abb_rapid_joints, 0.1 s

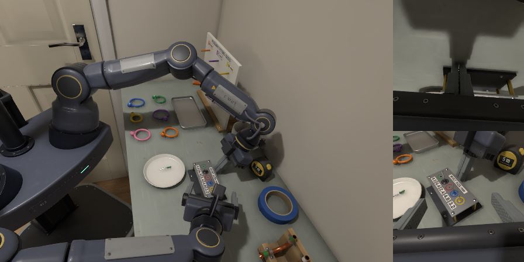R joints 0 81 40 49 3 61 86, 575 162 70, -23 85 -47, 96 27 0, 110. L joints 30 65 38 51 146 -94 49, 549 285 15, -35 -36 -86, 71 -70 0, 0. Torso joints 465. Camera 645 -166 591, -29 68 -67, 88 47 9
T_ROB_R: MoveAbsJ [0.4,81.5,40.4,49.0,2.6,61.1,85.9], vmax, fine, tool0;
T_ROB_R: g_MoveTo 109.5;
T_ROB_L: MoveAbsJ [30.0,65.4,38.1,50.7,146.3,-93.6,48.6], vmax, fine, tool0;
T_ROB_L: g_MoveTo 0.5;
Set_torso [465.2];

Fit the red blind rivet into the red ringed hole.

T_ROB_R: MoveAbsJ [0.4,81.4,40.4,49.1,2.6,61.1,85.9], vmax, fine, tool0;
T_ROB_L: MoveAbsJ [29.7,65.6,38.1,49.8,146.3,-94.2,48.4], vmax, fine, tool0;
T_ROB_L: g_MoveTo 3.0;
